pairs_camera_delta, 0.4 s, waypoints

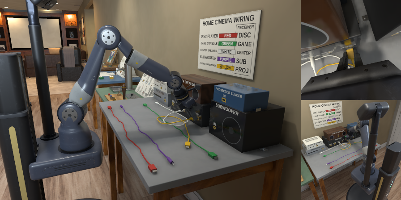R 213 84 1087, 47 78 40, 37 24 -90, 20. Base. Camera 420, -1 -96 -26

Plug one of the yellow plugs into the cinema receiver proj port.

position x=+12 y=-3 z=+4 rotation rx=+0.6 ry=+0.2 rz=-0.9 grip=-19
